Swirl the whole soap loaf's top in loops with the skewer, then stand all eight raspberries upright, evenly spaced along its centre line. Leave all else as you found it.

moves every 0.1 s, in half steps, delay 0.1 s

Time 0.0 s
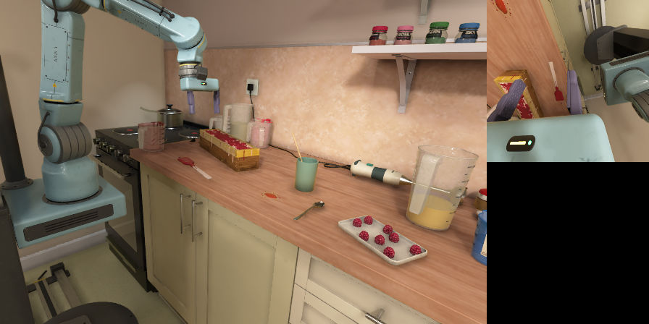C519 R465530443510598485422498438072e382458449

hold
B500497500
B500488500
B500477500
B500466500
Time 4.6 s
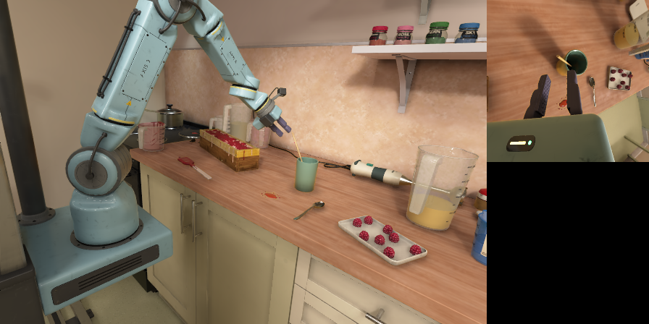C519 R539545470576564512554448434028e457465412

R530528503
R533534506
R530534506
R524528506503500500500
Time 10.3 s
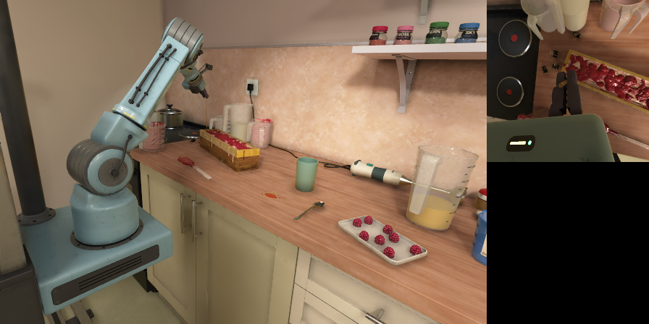C519 R459530571537568563586500449002e454483459

R492520515
R487506529
R498500541
R516500545e506534535
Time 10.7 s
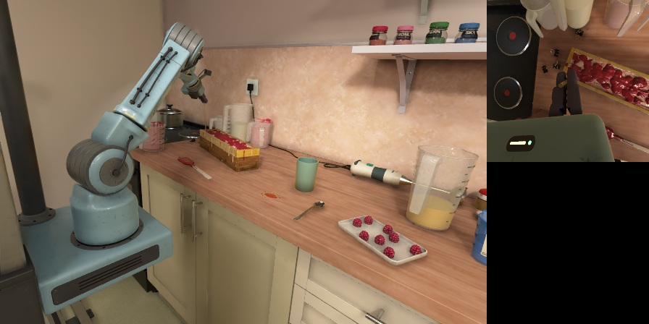C519 R457535574537568564586500450002e454486463

R534500539e515534528
R547500529503500500500e518530519
R552500517e520522508
R553500505e524514497
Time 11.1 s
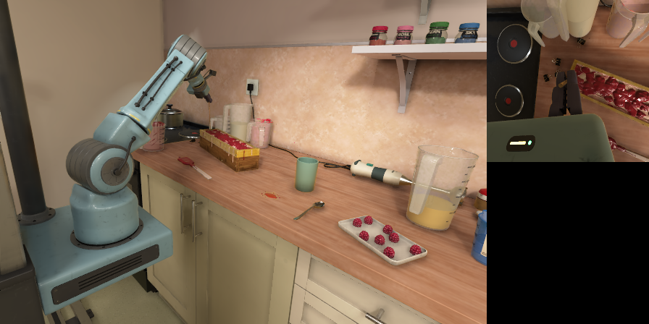C519 R463535583537568564586500449002e456493470

R543498482
R531500463
R510498447
R490500440
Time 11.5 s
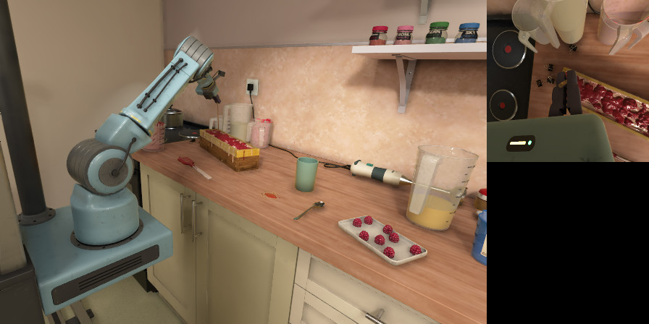C519 R473535579537567564586500450002e461493466

R468500444497502500500
R452500454
R445500477500502500500e478478488
R448500501500502500500
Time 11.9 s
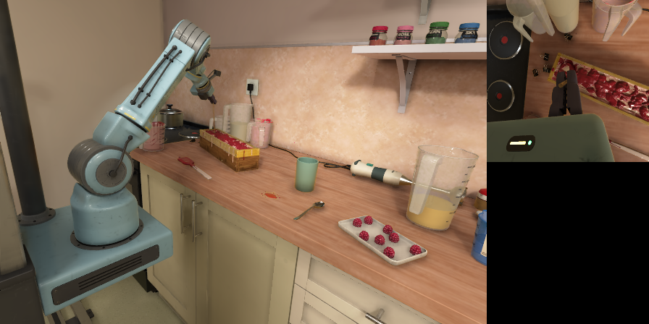C519 R467535568538567563586500449002e459483456

R463502529
R482500546
R511500553
R535500551500502500500
